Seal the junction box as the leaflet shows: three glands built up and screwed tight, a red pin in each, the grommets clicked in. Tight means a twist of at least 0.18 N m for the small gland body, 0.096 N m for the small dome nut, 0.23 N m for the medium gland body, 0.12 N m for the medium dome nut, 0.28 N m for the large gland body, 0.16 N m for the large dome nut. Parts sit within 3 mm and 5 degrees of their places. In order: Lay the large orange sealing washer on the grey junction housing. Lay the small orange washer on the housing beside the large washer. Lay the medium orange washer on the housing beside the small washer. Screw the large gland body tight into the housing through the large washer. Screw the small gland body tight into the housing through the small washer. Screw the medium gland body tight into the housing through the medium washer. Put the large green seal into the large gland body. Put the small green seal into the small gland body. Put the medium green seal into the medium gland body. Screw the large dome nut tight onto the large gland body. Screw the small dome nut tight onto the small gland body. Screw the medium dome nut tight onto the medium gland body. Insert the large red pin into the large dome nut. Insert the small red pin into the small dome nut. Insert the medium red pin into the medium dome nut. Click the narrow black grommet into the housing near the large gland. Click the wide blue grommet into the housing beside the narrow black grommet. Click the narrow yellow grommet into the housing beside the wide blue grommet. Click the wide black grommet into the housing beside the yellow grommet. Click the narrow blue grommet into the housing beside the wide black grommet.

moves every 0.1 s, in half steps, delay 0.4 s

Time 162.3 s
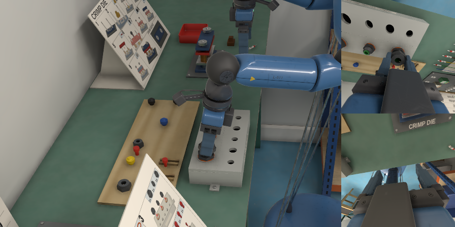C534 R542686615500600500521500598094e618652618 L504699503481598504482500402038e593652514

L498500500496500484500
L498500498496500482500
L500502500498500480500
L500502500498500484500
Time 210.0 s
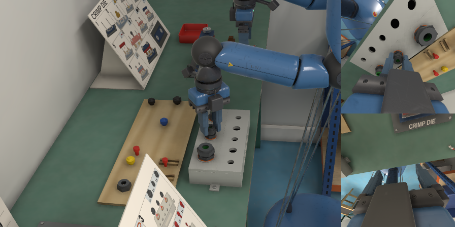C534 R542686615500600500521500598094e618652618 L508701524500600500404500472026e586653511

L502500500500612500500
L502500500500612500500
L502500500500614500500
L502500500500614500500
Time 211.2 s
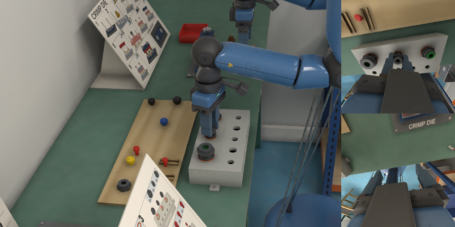C534 R542686616500600500521500598094e618652618 L507701524500600500569500572027e586653511

L500498498500614498500
L500498498500614500500
L500498498500614500500
L500498498500614500500
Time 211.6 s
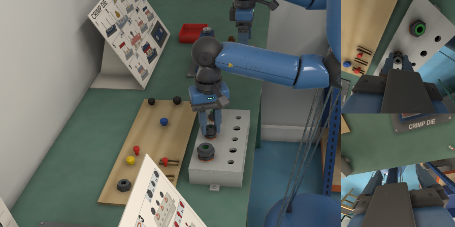C534 R542686616500600500521500598094e618652618 L508701524500600500600500494027e586653511

L500498498498610500500
L500498498498588500500
L500500498500560502500
L500500498500530502500
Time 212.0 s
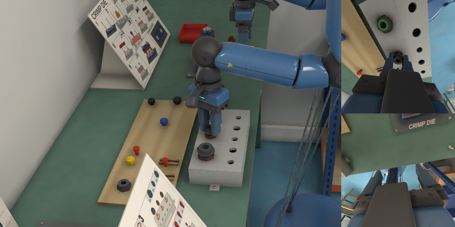C534 R542686616500600500521500598094e618652618 L508701524500600501558500419027e586653511

hold
hold
L500500500500500502515
L500500500500500502510
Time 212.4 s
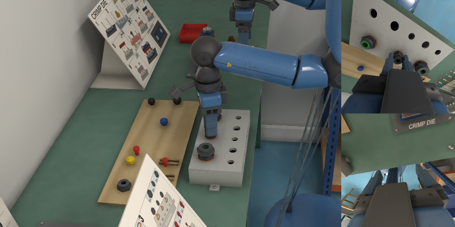C534 R542686616500600500521500598094e618652618 L508701524501600500504500400026e585653511

hold
L500500498498494500500
L500500500498478500500
L500500500500456500500
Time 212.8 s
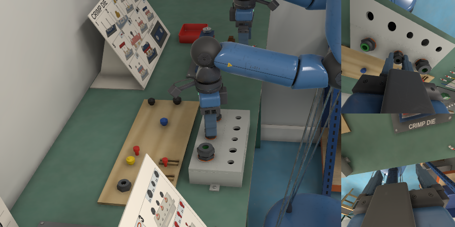C534 R542686615500600500521500598094e618652618 L508701524500600500502500400026e586653511

L500500500500428500500
L500498500500408500500
L500498500500402500500
L500500500500400500500
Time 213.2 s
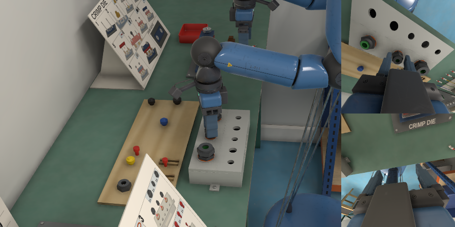C534 R542686615500600500521500598094e618652618 L508701524500600500520500402036e586653511

L500500500500398500500
L500500500500398500500
L500500500500400500500
L500500500500400500500
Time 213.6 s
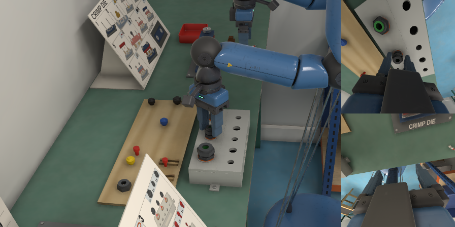C534 R542686615500600500521500598094e618652618 L508701524500600500581500441036e586653511

L500498500500398500500
L500498500500398500500
L500500500500400500500
L500500500500400500500
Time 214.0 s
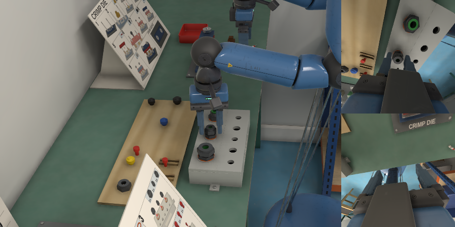C534 R542686615500600500521500598094e618652618 L508701524500600500599500515036e586653511

L500500500500398500500
L500500500500402500500
L500500500500420500500
L500500500500444500500
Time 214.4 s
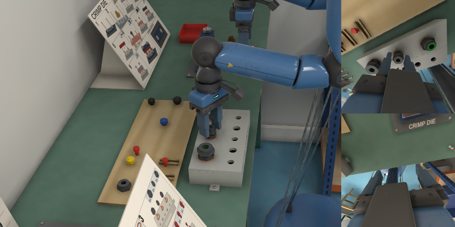C534 R542686615500600500521500598094e618652618 L508701524500600500559500581036e586653511

L500500500500470500500
hold
hold
L500498500500500500464
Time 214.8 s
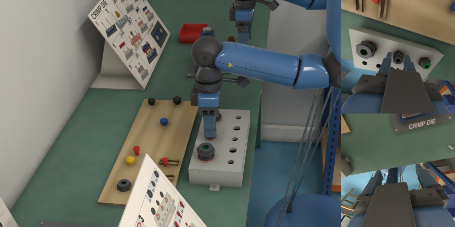C534 R542686615500600500521500598094e618652618 L507701524500600500502500600036e586653511

hold
L500500500500502500500
L500500500500506500500
L500500500500522500500
L502500500500544500500
L502500500500574500500
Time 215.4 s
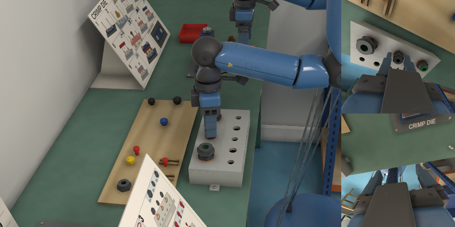C534 R542686615500600500521500598094e618652618 L507701524500600500498500600031e586653511

L502500500500598498500
L502500500500608498500
L502500498500610500500
L502500498500610500500
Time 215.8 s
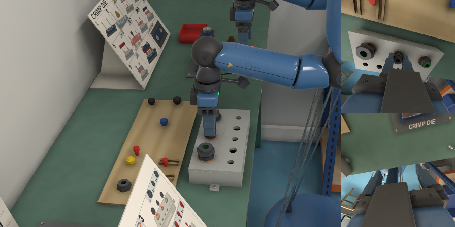C534 R541686616500600500521500598094e618652618 L507701524499600500532500595026e586653511

L502500498500610500500
L502500498500610500500
L502500498498608500500
L500500498498596500500
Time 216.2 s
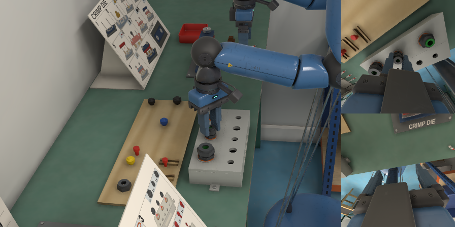C534 R542686616500600500521500598094e618652618 L507701524500600500592500539026e586653511

L500500498500582500500
L500500498500566500500
L500500498500552500500
L500500498500540500500
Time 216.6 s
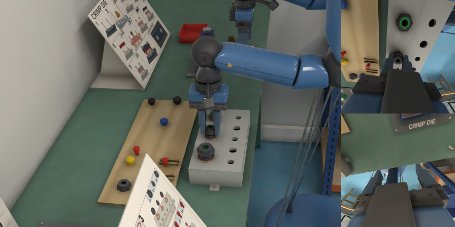C534 R542686616500600500521500598094e618652618 L508701524500600500592500461027e585653511

L500500498500532500500
L500500498500526500500
L500500498500520502500
L500500498500516502500
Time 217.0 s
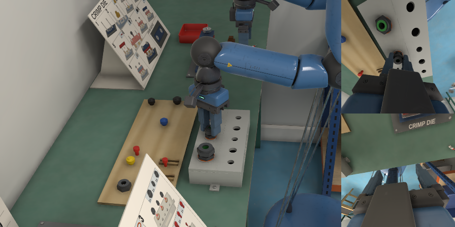C534 R542686616500600500521500598094e618652618 L508701524501600500568500426027e585653511

L500500498500512500500
L500500498500510500500
L500500498500510500500
hold
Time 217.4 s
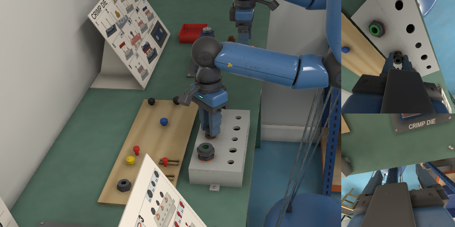C534 R542686616500600500521500598094e618652618 L508701524500600500555500416026e586653511

hold
L500500498500506500500
L500500498500508500500
L500500498500508500500
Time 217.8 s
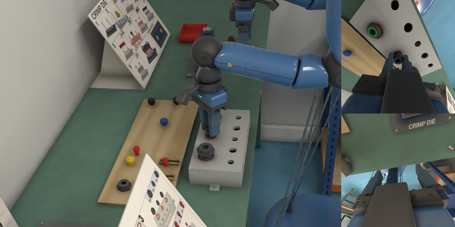C534 R542686616500600500521500598094e618652618 L508701524500600500550500414027e586653511

hold
L500500500500504500500
L500500500500504500500
hold
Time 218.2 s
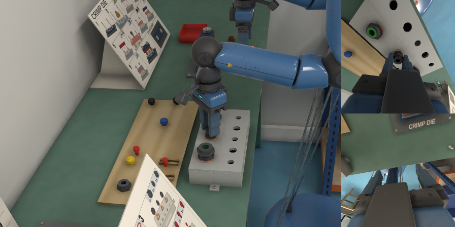C534 R542686616500600500521500598094e618652618 L508701524500600500548500412027e586653511

hold
L500500500500512500500
L500500500500520500500
L500500500500524500500
L500500500500524500500
L502500500500522500500
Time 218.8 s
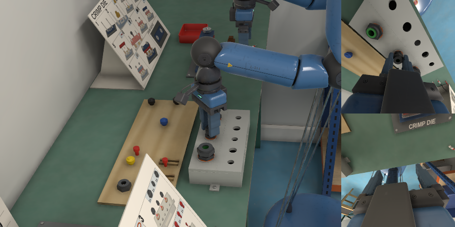C534 R542686615500600500521500598094e618652618 L508701524500600500545500411028e586653511

L502500500500522500500
L500500498500524500500
L500498498500524500500
L500498500500522500500
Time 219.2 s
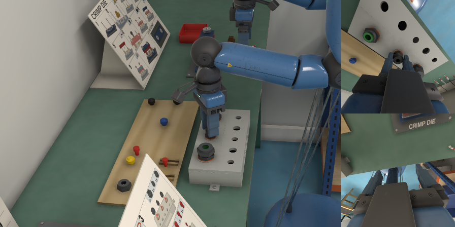C534 R542686615500600500521500598094e618652618 L508701524500600500530500405029e586653511

L502500500500522500500
L502500500500522500500
L500500500500520500500
L500500498500514500500
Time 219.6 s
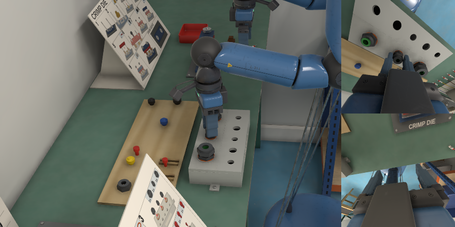C534 R541686616500600500521500598094e618652618 L507701524500600500515500401030e586653511

hold
hold
L500500500500500500515
L500500500500500500506
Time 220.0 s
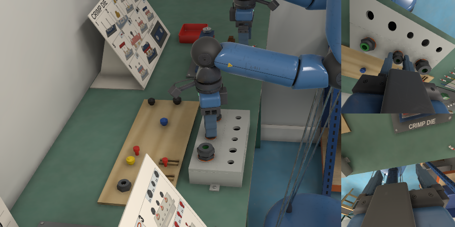C534 R542686616500600500521500598094e618652618 L508701524500600500501500400030e586653511

hold
L500500500500496500500
L500498500500478500500
L500498500500456500500
L500500500500426500500
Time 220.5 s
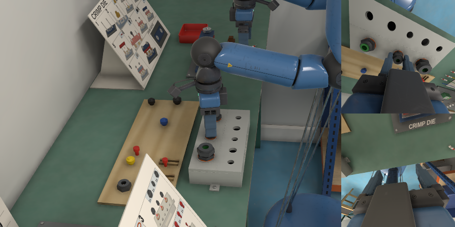C534 R542686615500600500521500598094e618652618 L508701524500600500501500400038e586653511

L500500500500402500500
L502500500500394500500
L500500500500392500500
L500500500500390500500
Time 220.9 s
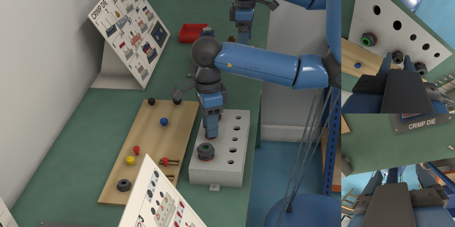C534 R542686615500600500521500598094e618652618 L507701524500600500536500407036e586653511

L500498500500390500500
L500498500500390500500
L500500500500394498500
L500500500500416498500
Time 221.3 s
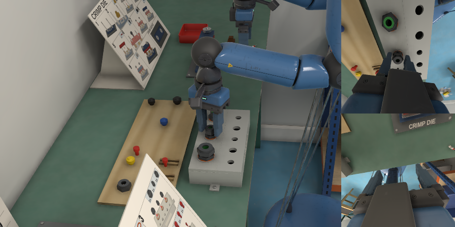C534 R542686615500600500521500598094e618652618 L508701524500600500593500464036e586653511

L500500500500442500500
L500500500500470500500
L500500500500490500500
hold
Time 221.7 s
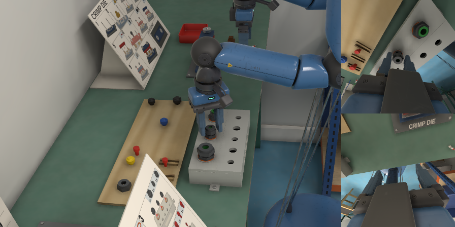C534 R542686615500600500521500598094e618652618 L508701524500600500592500538036e585653511

hold
L500498500500502500464
hold
hold
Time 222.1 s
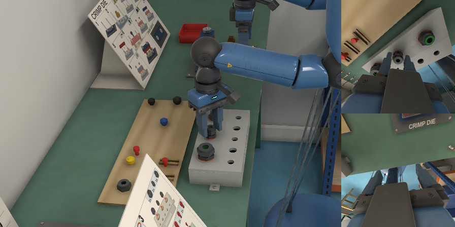C534 R542686615500600500521500598094e618652618 L507701524500600500586500551036e586653511

hold
hold
L500500500
hold
hold
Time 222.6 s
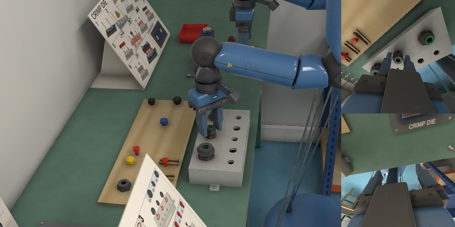C534 R542686615500600500521500598094e618652618 L507701524500600500586500550032e586653511

L500500500500502500500
L500500500500504500500
L500500500500504500500
L500500500500506500500
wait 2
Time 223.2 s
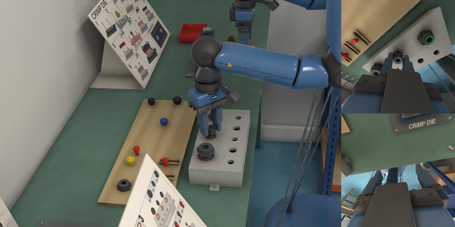C534 R542686615500600500521500598094e618652618 L508701524500600500587500550030e586653511

L500500500500510500500
L500500500500520500500
L500500500500524500500
L500500500500522500500
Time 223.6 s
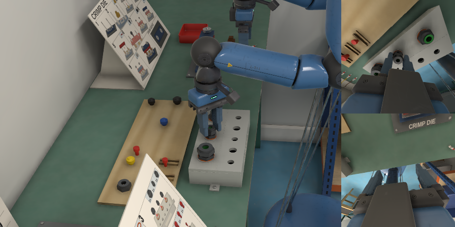C534 R542686615500600500521500598094e618652618 L508701524500600500588500548030e586653511

L500500500500522500500
L500500500500522500500
L500500500500522500500
L500500500500520500500
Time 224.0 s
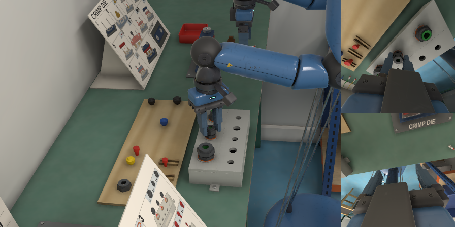C534 R542686615500600500521500598094e618652618 L508701524500600500594500534030e586653511

L500500500500520500500
L500500500500522500500
L500500500500520500500
L500500500500520500500
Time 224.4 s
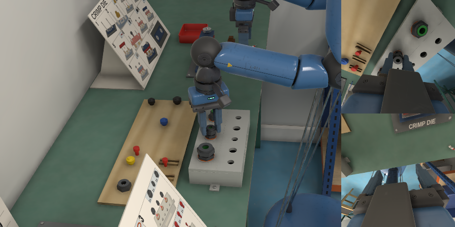C534 R542686615500600500521500598094e618652618 L508701524500600500598500518028e585653511

L500500500500522500500
L500500500500522500500
L500500500500494500500
hold
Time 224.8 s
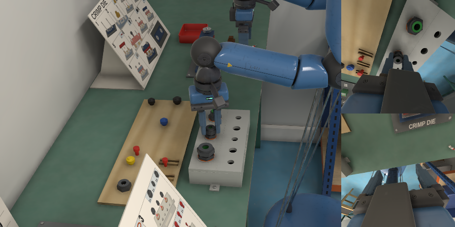C534 R542686615500600500521500598094e618652618 L508701524500600500600500503027e585653511

hold
hold
hold
L500500500500504500500
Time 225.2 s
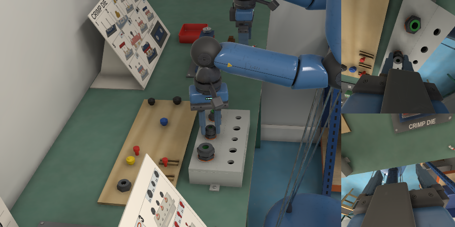C534 R542686615500600500521500598094e618652618 L508701524500600500600500502027e585653511

L500500500500506500500
L500500500500506500500
L500500500500508500500
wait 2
L500500500500504500514
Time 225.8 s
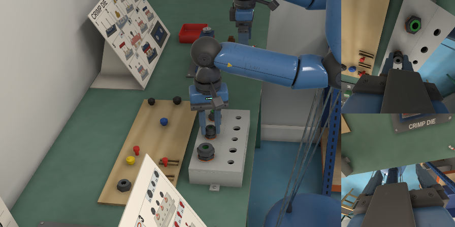C534 R542686615500600500521500598094e618652618 L508701524500600500600500500027e585653511

hold
hold
hold
L500496500
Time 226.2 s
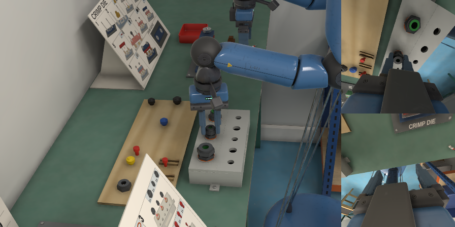C534 R542686615500600500521500598094e618652618 L508701524500600500600500499027e585653511

L500482500
L496468498500498500500
L476472485500488500500
L450484470500474500500
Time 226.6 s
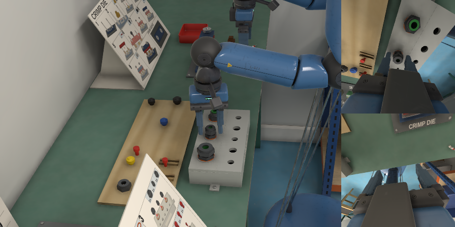C534 R542686615500600500521500598094e618652618 L508701524500600500600500497041e585653511

L422496455500452500500
L405506445500430500500
L398512442500416500500
L398512440498410500500
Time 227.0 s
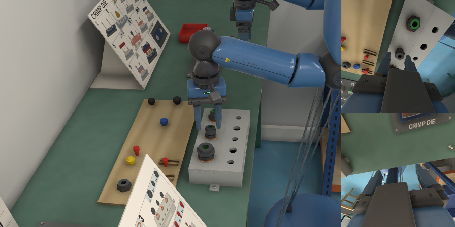C534 R542686616500600500521500598094e618652618 L504696522500600500600500504041e579653512

L398510440498408500500
L398510440500406502500
L400514442498406502500
L405516445498408500500
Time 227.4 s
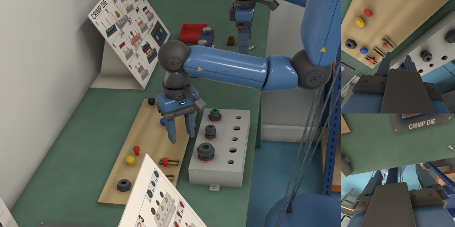C534 R541686615500600500521500598094e618652618 L483697510501600500583499556041e559651511

L426520457500414500500
L452524472500426502500
L474522487498448502500
L491518495498470502500
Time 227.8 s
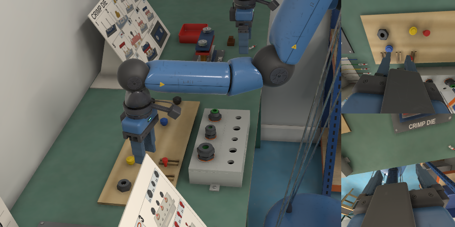C534 R542686615500600500521500598094e618652618 L460700496501600500525500597041e536642506

L498512500
L500508500
L500504500500500500500
hold
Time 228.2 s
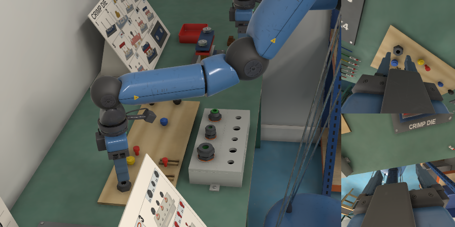C534 R541686615500600500521500598094e618652618 L451705491501600500477500597041e529637503

L500500500
hold
L502502500
L502514500
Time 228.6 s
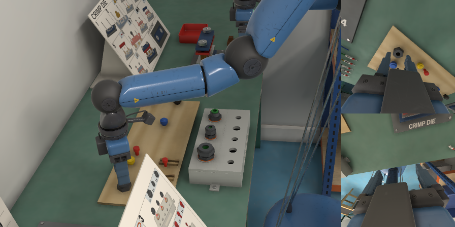C534 R542686615500600500521500598094e618652618 L451707491500600500474500596041e529637503

L500526502
L500530500
L500528500
L500522500
